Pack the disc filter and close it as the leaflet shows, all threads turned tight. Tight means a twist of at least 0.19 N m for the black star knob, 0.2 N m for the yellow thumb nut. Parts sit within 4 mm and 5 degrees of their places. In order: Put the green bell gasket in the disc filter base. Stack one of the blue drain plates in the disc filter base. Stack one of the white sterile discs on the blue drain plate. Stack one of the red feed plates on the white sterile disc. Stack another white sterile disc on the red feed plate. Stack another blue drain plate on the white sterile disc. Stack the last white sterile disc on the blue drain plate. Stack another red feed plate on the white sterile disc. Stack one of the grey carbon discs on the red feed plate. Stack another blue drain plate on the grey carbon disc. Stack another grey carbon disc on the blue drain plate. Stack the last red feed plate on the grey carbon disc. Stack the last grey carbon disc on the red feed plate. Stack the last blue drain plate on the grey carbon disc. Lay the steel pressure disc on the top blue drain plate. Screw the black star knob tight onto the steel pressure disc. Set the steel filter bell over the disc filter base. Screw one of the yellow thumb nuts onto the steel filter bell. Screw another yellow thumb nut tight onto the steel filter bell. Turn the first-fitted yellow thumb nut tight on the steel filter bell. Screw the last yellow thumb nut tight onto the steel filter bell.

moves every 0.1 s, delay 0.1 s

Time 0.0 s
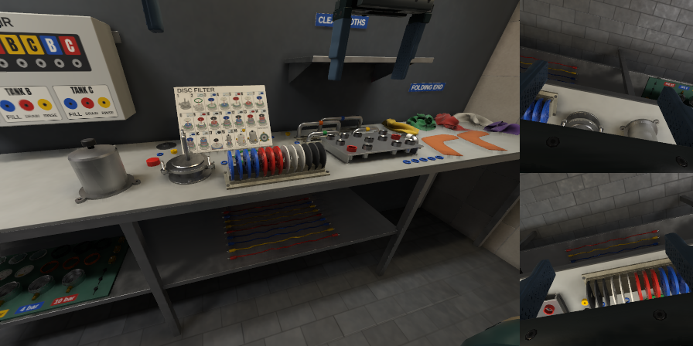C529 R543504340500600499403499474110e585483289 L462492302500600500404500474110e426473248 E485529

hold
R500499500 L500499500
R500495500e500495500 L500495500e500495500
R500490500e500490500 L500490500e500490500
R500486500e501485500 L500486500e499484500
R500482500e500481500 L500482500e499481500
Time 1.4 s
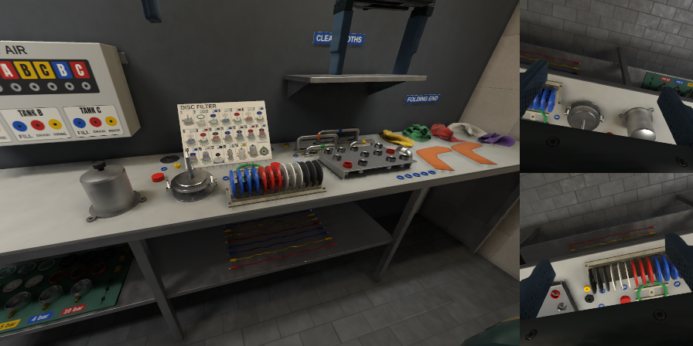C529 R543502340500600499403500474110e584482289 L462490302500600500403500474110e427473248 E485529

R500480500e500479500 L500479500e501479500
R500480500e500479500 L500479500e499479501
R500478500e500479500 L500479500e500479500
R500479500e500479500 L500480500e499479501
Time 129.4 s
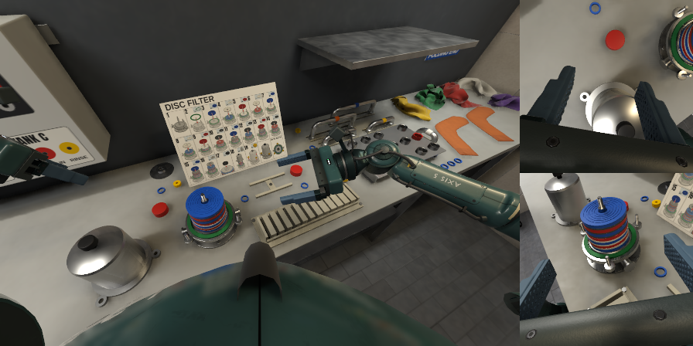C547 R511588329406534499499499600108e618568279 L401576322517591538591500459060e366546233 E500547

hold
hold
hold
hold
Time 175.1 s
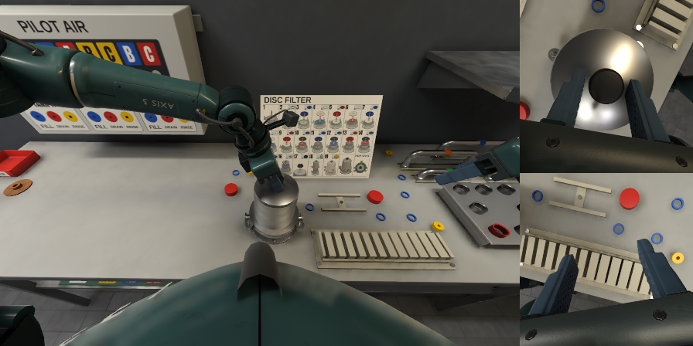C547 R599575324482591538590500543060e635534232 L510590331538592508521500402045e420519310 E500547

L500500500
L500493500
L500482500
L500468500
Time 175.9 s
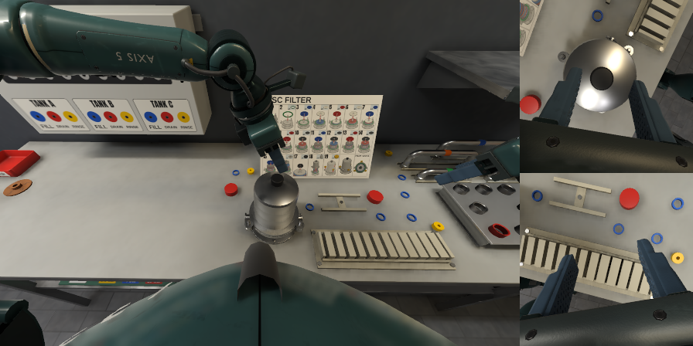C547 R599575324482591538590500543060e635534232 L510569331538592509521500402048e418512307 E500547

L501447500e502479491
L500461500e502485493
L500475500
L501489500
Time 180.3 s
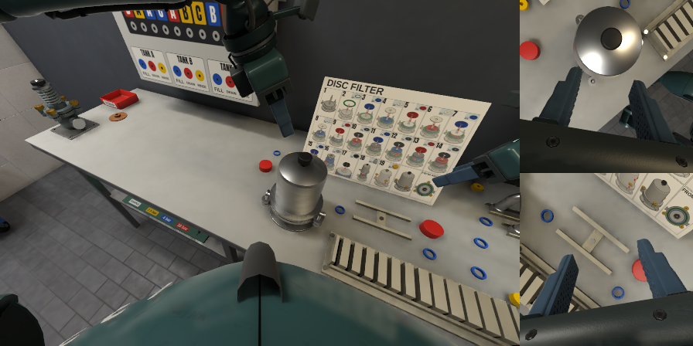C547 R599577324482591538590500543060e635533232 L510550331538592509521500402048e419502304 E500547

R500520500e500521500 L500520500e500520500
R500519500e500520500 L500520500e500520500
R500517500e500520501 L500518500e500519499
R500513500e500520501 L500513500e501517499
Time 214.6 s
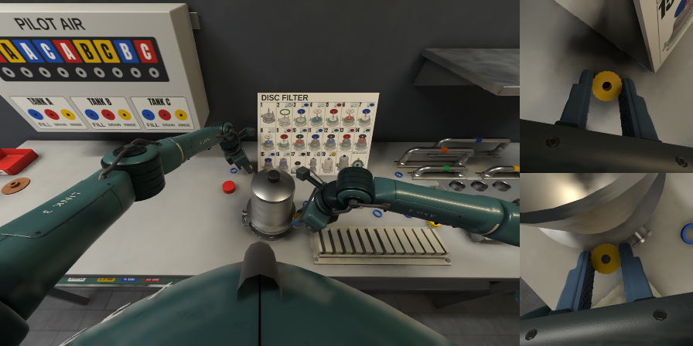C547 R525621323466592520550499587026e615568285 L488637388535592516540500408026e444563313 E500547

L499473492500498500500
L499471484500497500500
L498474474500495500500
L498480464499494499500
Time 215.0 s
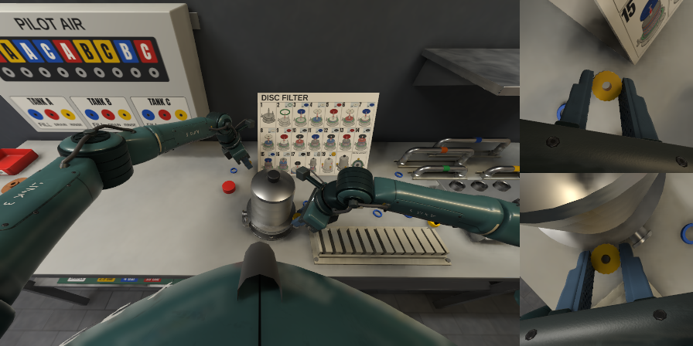C547 R525621323466592520550499587026e615568285 L487626384534592518543501410026e431556314 E500547

L497483456499493499500
L497483449499491500500
L497482443499490500500
L497481441499490500500
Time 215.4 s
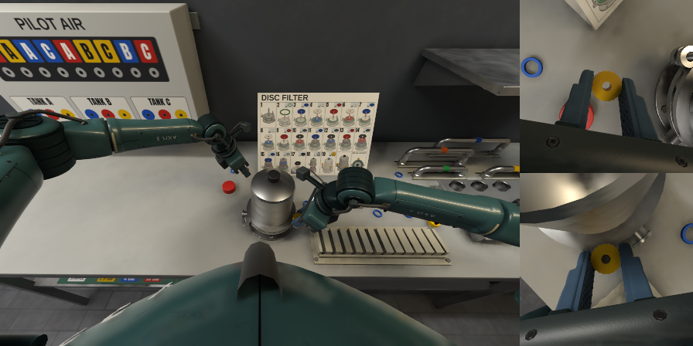C547 R525621323466592520550499587026e615568285 L486618364532592522554501416026e413547310 E500547

L496481440499490500500
L496481440499490500500e478485488
L497482441499490500500e482488489
L497487447499491500500e488492492
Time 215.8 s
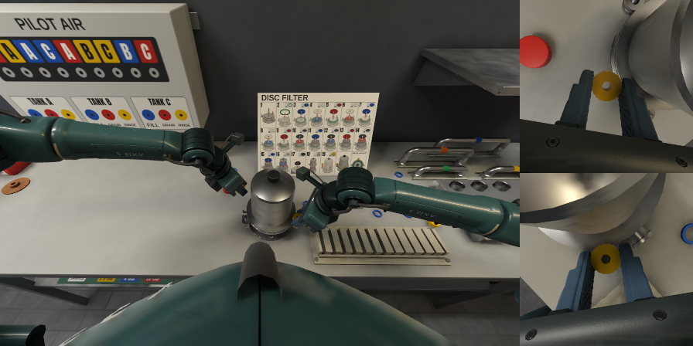C547 R525621323466592520550499587026e615568285 L485610338529592526566501425026e401539304 E500547

L497494454499492500500e493498495
L498506466499494500500e498505499
L499516478500496500500
L500520490
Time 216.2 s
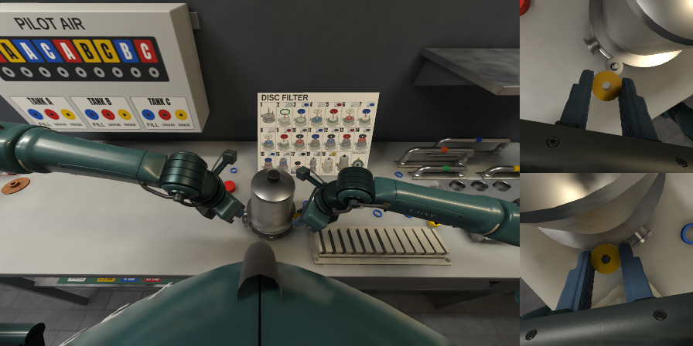C547 R525621323466592520550499587026e615568285 L484609321527592529574500432026e397538302 E500547

L500517497
L500510500
hold
hold
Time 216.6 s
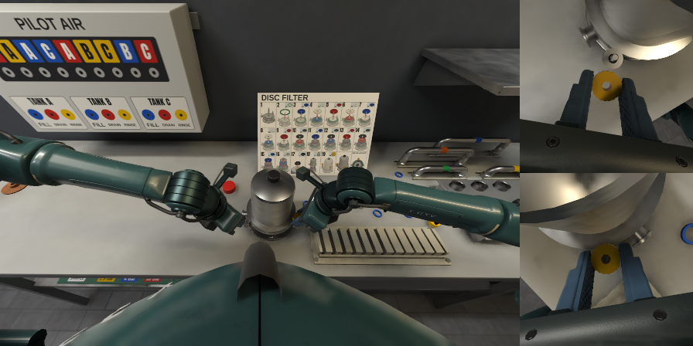C547 R525621323466592520550499587026e615568285 L484615319526592529574500433026e398543302 E500547

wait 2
L503501503
L507502506
L512504509
L514506510
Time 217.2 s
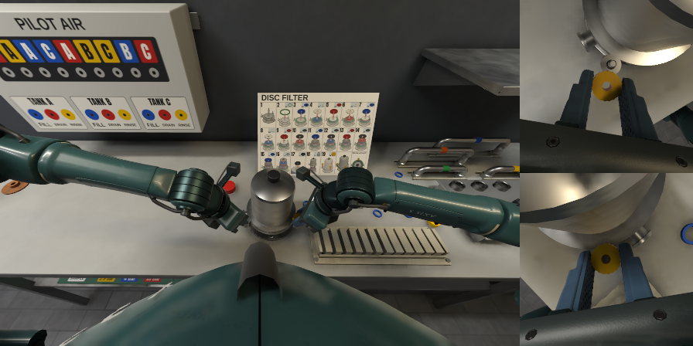C547 R525621323466592520550499587026e615568285 L486615321526592529574500433026e400543303 E500547

L511508508
L506509505
L502510502
L500511501500501500500
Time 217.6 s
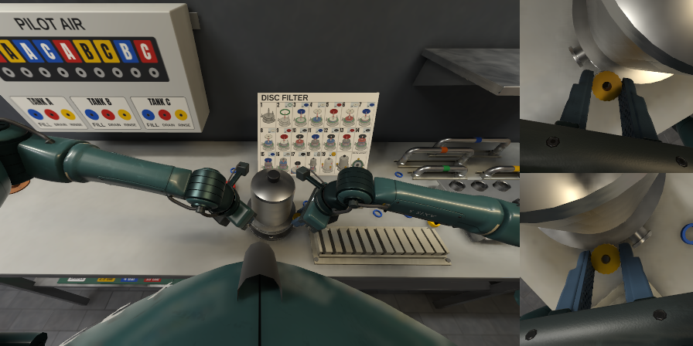C547 R525621323466592520550499587026e615568285 L490618324526592529574500433026e404546306 E500547

L500510500500506500500e500500500
L500506500500512500500
L500504501500517500500
L500504501500518500500
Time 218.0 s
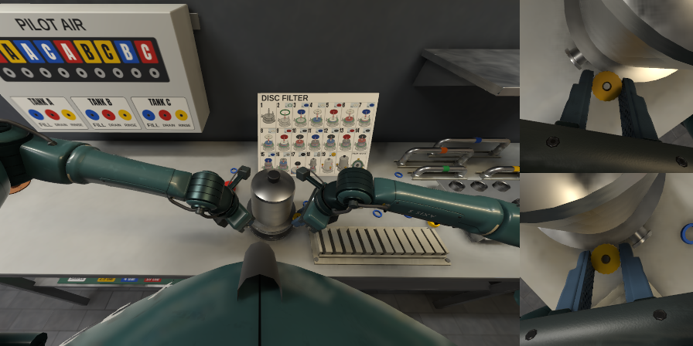C547 R525622323466592520550499587026e615568285 L490621324529592527568500427026e404546306 E500547

L500504501500514500500
L500504501500510501500
hold
hold
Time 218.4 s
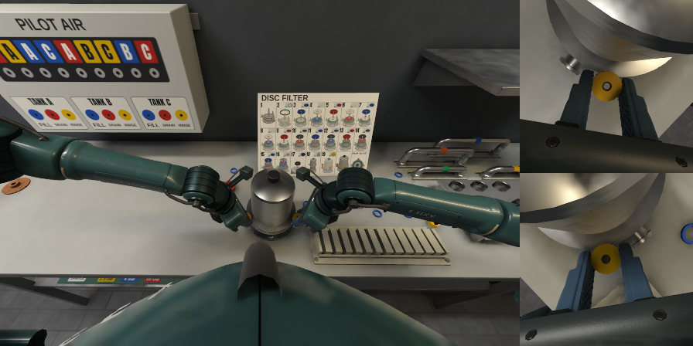C547 R525621323466592520550499587026e615568285 L490621324534592520551500414026e403543305 E500547

hold
R496504506499500500510 L507503501499500500510
R492504510499500500505 L513503503499500500505
R490502505 L509501507
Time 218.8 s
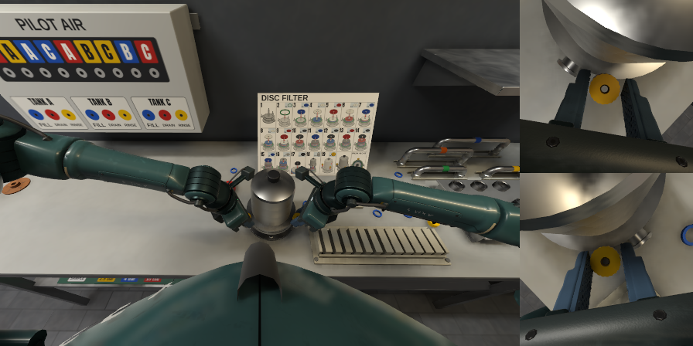C547 R525622323466592520550500587029e614568286 L491622324534592520550500414032e403544306 E500547

R494499494 L497500508
R505499487 L486499501
R516500487 L480500493e482494490
R516501493 L486500489501500501500
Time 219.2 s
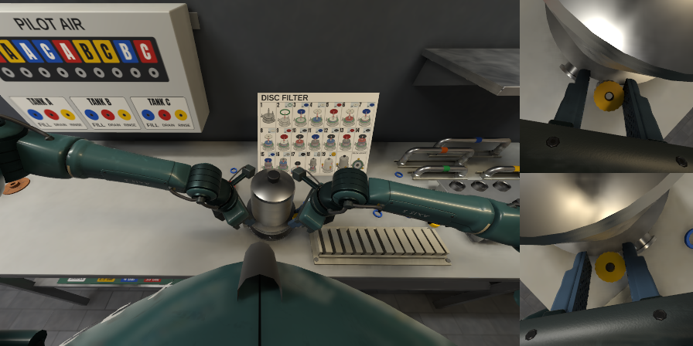C547 R524622322466592520550499587032e613569286 L490622324535592519550499413033e404544305 E500547

R509500504 L497500491
R496500512 L512500498
R484500513 L519500508
R484500506 L514500511
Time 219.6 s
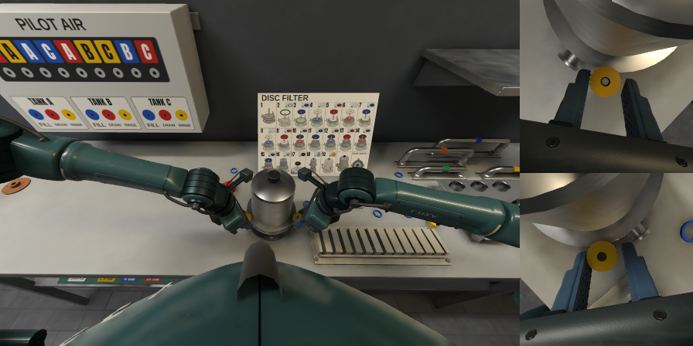C547 R525622323466592519549500587032e615568284 L491622323533592520551501414032e403543305 E500547

R492500497 L501500510
R505500488 L487500501
R516500487 L480499492
R516500493 L486499489
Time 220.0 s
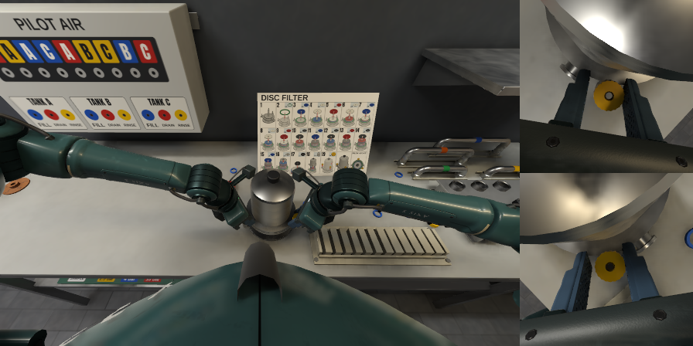C547 R524622322466592520550499587032e613569286 L490622324534592519550500413033e404543306 E500547

R509500503e505492498 L498499491
R495500512 L513500499e513499508
R484501513 L520501508
R484500507 L514500511
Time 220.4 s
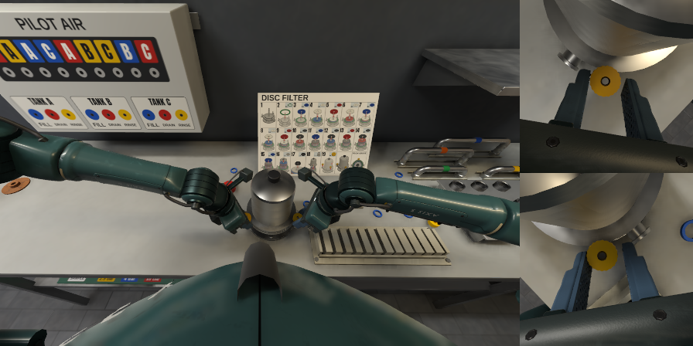C547 R525622323466592519549500587032e616567285 L491622323533592520551501414032e403543305 E500547

R492500496 L501500510
R505500488 L488500502
R515500487 L481500492
R516500493 L486500489
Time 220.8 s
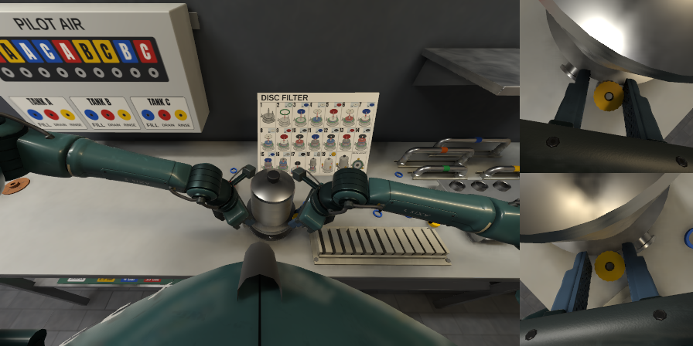C547 R524622322466592520550500587032e613568286 L490622324534592519550500413033e404543306 E500547

R508500503 L498500491
R495500512 L512500498
R484500513 L519500508
R484500506 L514500511e514499508
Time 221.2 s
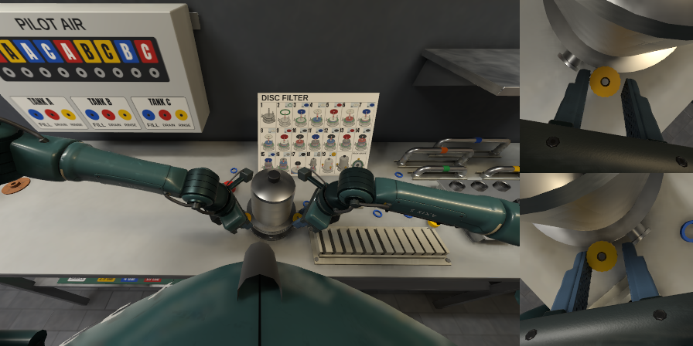C547 R525622323466592519549501587032e615567285 L491622323533592520551501414032e403544305 E500547

R492500497 L501500510e503495502
R505500488 L487500501
R516500487 L480500492
R515500493 L486500489
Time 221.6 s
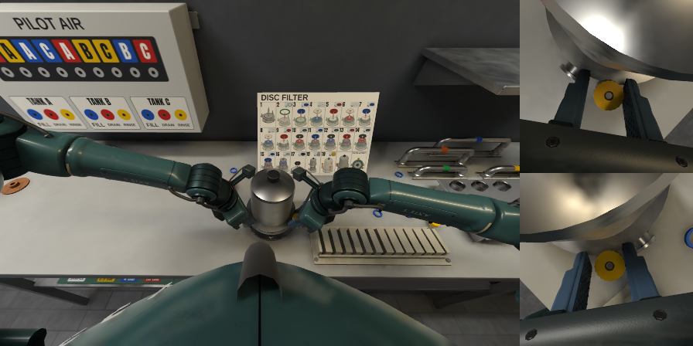C547 R524622322466592520550500587032e613568286 L490622324534592519550500413033e404543306 E500547

R508500504 L498500491
R495500512 L512500499
R484500513 L520500508
R484500507 L514500511
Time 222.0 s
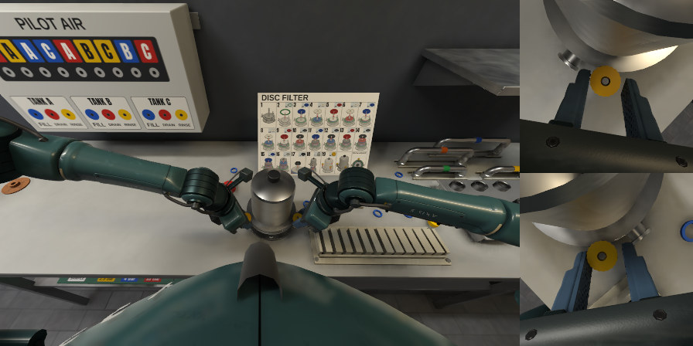C547 R525622323466592519549500587032e615567284 L491622323533592520551501414032e403543305 E500547

R492500497 L501500510
R505500488 L487500501
R516500487 L481499492e482495490
R516500493 L486499489e488495493
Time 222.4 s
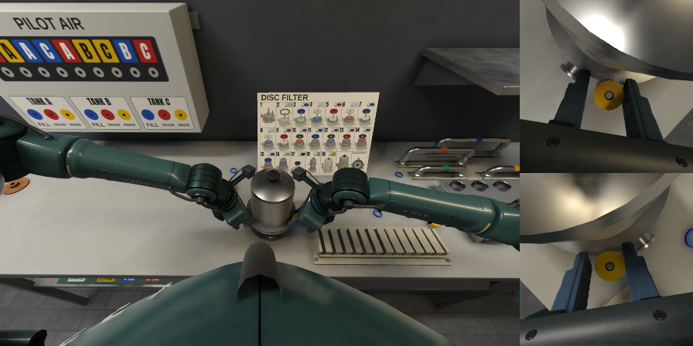C547 R524622322466592520550499587032e613569286 L490622324534592519550500413033e404544305 E500547

R509500504 L498499491
R495500512 L513501499
R484500513 L520501508
R484500507 L514501511
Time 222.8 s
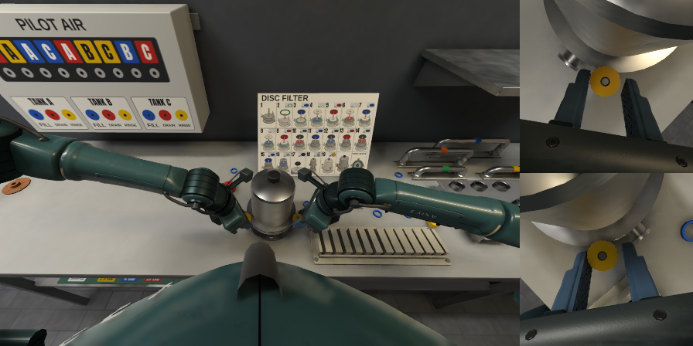C547 R526623323466592519549500587032e615568284 L490622323533592520551501414032e403543305 E500547

R491499497 L501500510
R505499488 L487500501
R516500487 L480499493
R516500494 L486499489
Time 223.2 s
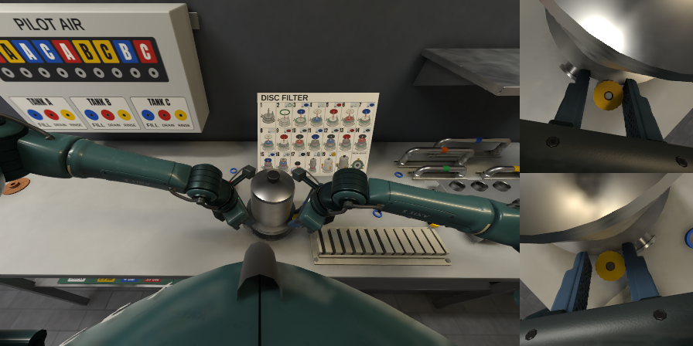C547 R524622322466592520550499587032e613569286 L490622324534592519550500413033e404543306 E500547

R508500504 L498499491
R495500512e493499510 L513500499e512500508
R484501512 L520501508e520499512
R484500507 L514500511
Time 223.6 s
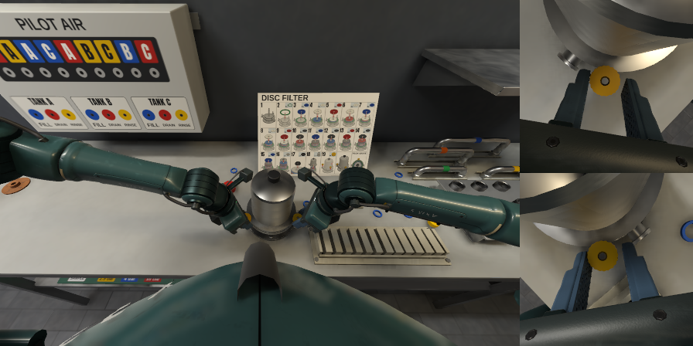C547 R525622323466592519549500587032e615567285 L491622323533592520551501414032e403543305 E500547

R492500496 L501500510
R505500488 L488500502
R516500487 L480500492
R516500494 L486500489
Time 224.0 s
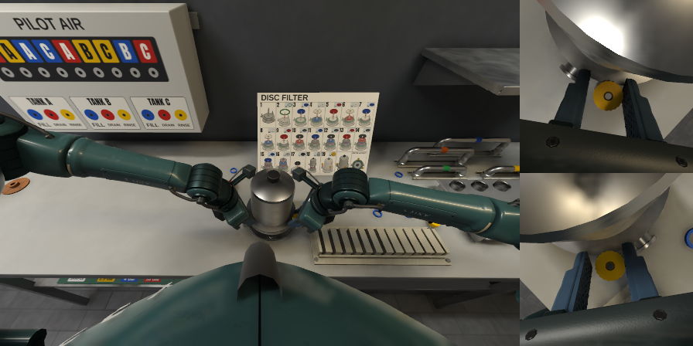C547 R523622322466592520550500587032e613568286 L491622325534592519550500413032e404543306 E500547

R508500503 L498500491
R495500512 L513500499
R484500513 L519500508
R484500507 L513500511
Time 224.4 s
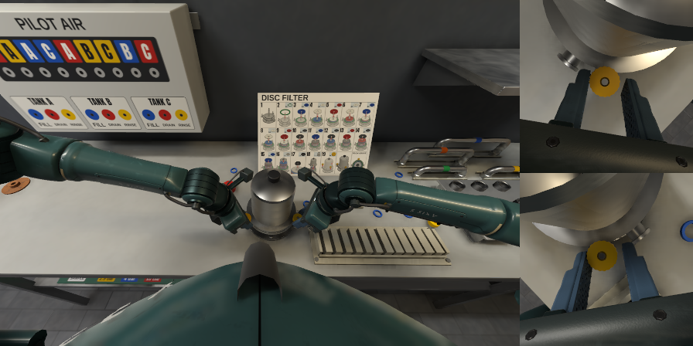C547 R525622323466592519549501587032e615567285 L491622323533592520551501414032e403544305 E500547

R492500496 L501500510
R505500488 L488500502e491495495
R516500487 L480500492
R515500493 L485500489
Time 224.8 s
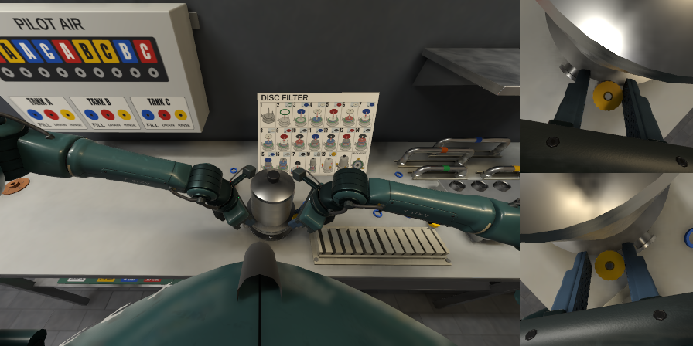C547 R524622322466592520550500587032e613569286 L490622324534592519550500413032e404543306 E500547

R508500503 L497500491
R495500512 L513500499
R484500514 L520500508
R484500507 L514500511
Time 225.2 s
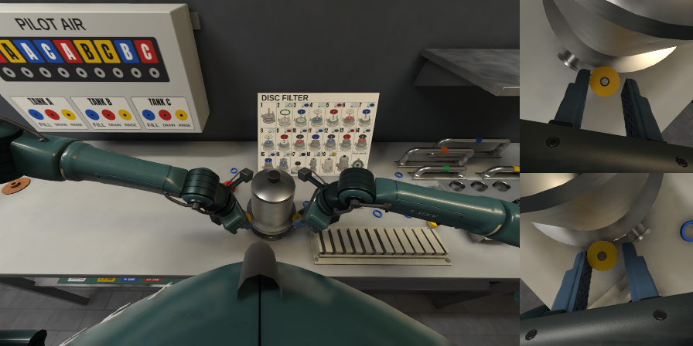C547 R525622323466592519549501587032e615568284 L491622323533592520551501414033e403544305 E500547

R491499497 L502500510
R501500490 L491500504
R508500491 L487500497
R509500494 L489501495e493497496
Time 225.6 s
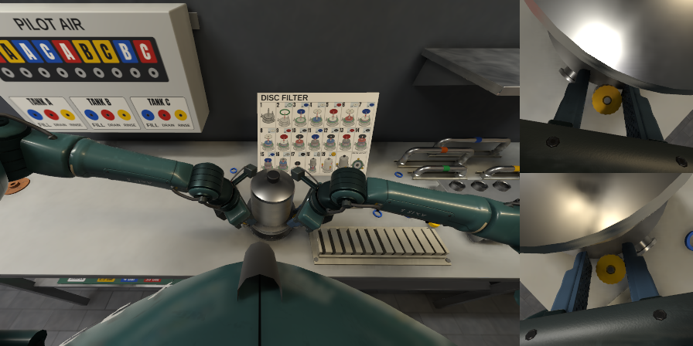C547 R523622323466592520550499587032e612569287 L491622325534592519550500413033e404544306 E500547

R505500499 L495500496
R502500501 L499500497
hold
hold
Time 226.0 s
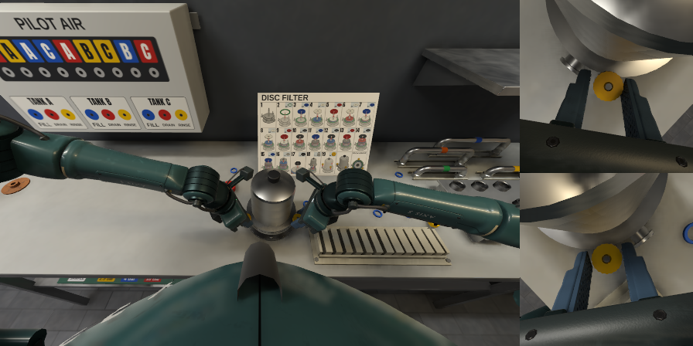C547 R525622322466592520550500587031e615568285 L490622324534592520550500414031e403543305 E500547

hold
hold
L507500501
L513500502
L508500506
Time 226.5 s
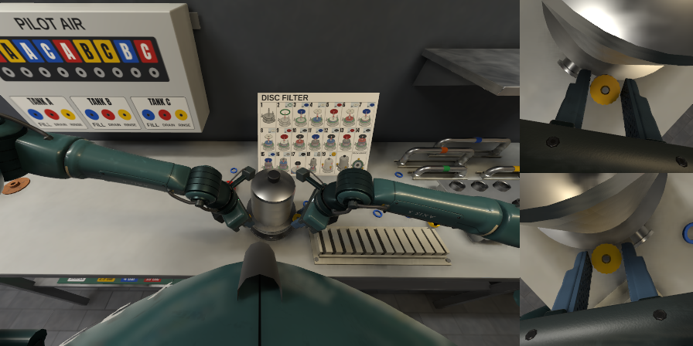C547 R525622322466592520550500587031e615568285 L492622324533592520550500413032e404543306 E500547

L499500508
R500500500 L487500501
L481500492
L484501489
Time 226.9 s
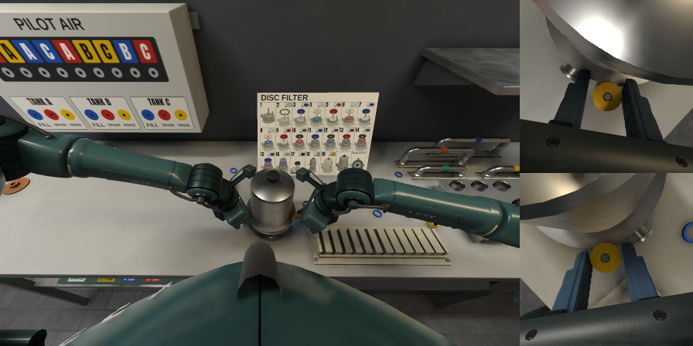C547 R525622322466592520550500587031e614568285 L490622324534592520550500413032e404543306 E500547

L497500490
L512500498e511500507
L520500507e520498512
L515500512
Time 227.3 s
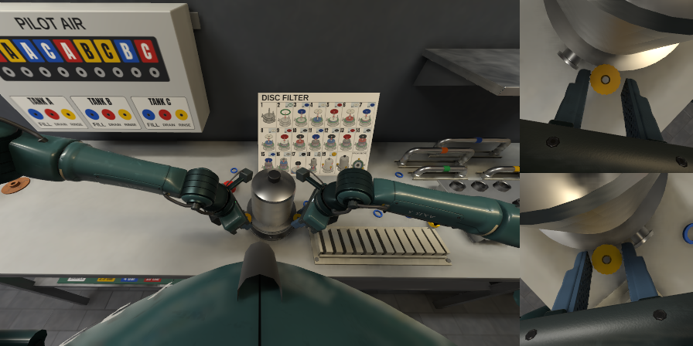C547 R525622322466592520550500587031e615568285 L490622323533592520551501414032e403543305 E500547

L504499511
R500500500 L492500504
L488500497
L489501494
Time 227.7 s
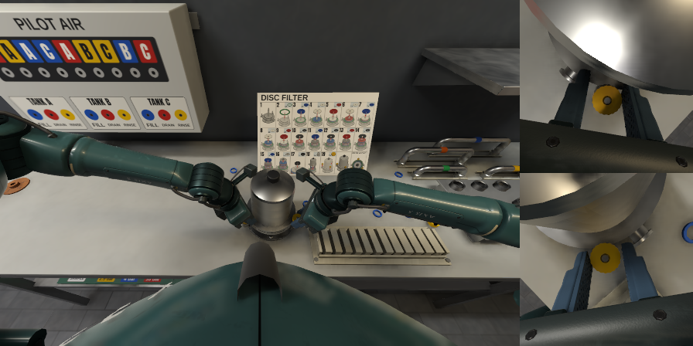C547 R525622322466592520550500587031e614568285 L492622325534592520550500413032e405543306 E500547

L495500495
hold
hold
hold
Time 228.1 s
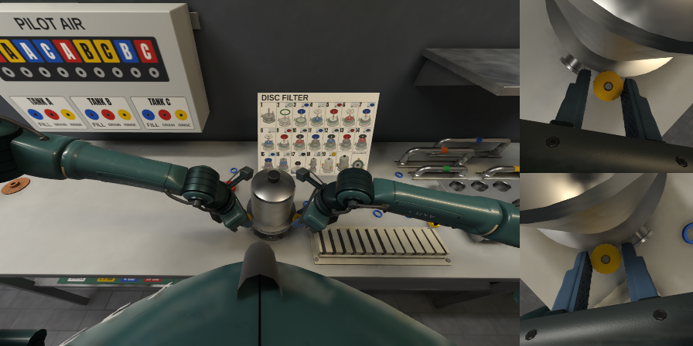C547 R525622322466592520550500587031e615568285 L490622323534592520550500414031e403543305 E500547

hold
R500500500500497500505 L500500499500497500504
R500500500500492500500 L500500500500492500500
R500500500500485499500e501492504 L501500500500485500500
R500500500500479499500 L500500500500479500500
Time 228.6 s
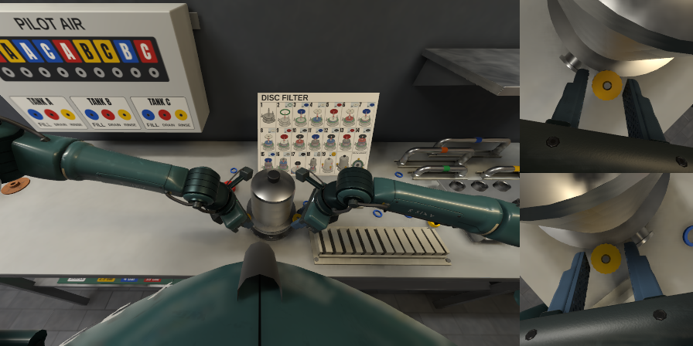C547 R525622322465592518545500589036e615568285 L490622323532592522555500416035e403544305 E500547

R500500500500476500500 L500501499500476500500
R500500500499476500500 L500500500500476500500e509510504
R500500500500482500500 L500500500500482500500
R500500500500488500464 L500500500500488500464
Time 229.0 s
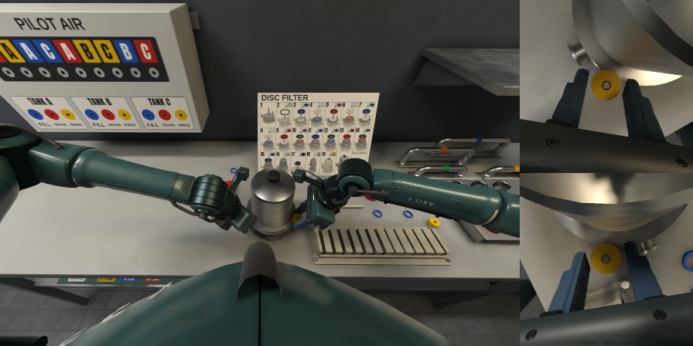C547 R525622322461592506514500599036e614565287 L490622323524592531579500438035e406548306 E500547

hold
L500500500500498500500
R500500500500500500500
hold
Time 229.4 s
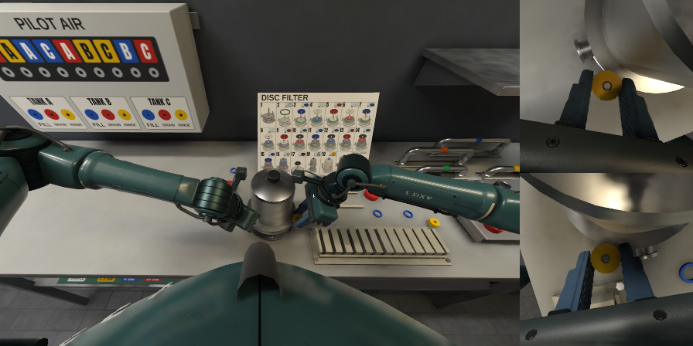C547 R525622322461592501503500600027e614564288 L490622323520592533585500447027e407550307 E500547

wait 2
R499500500500503500500 L501500500500503500500
R499500500500506500500 L501500500500506500500
R499500501500511500500 L501500500500512500500
R500500501500516501500 L501500499500517500500e493490498
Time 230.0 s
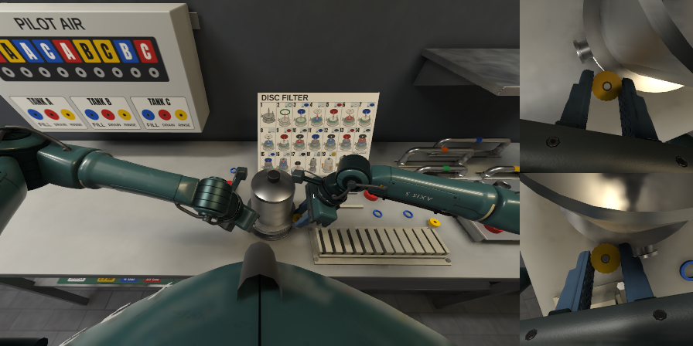C547 R525622322461592503507500600026e614564288 L490622323521592533583501445026e407549307 E500547

R500500501501520501500 L501500499500520500500
R500500501501521500500 L500500500500521500500
R500500501500520500500 L501500500500520499500
R500500500500518500500 L500500500500519500500
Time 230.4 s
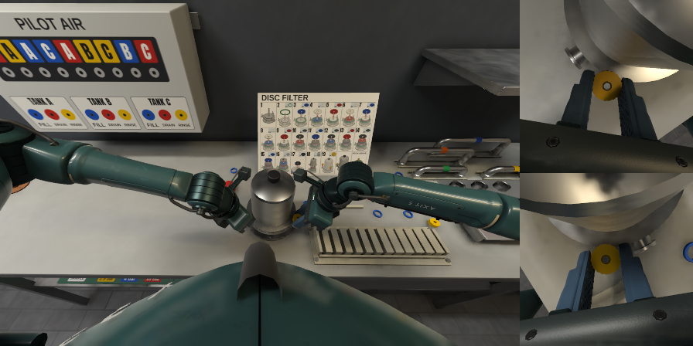C547 R525622322463592513533500594026e615566286 L490622323529592526566500425025e404546306 E500547

R501500500500514500500 L500500500500515500500
R501500500500510500500 L500500500500510500500
hold
hold
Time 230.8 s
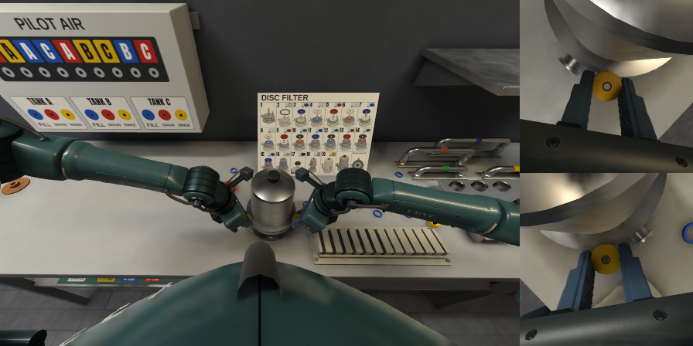C547 R525622322467592520551500586025e614568285 L490622323534592519550500413025e403543305 E500547

hold
R500500500500503500500
R501500500500506500500
R501500500500510500500
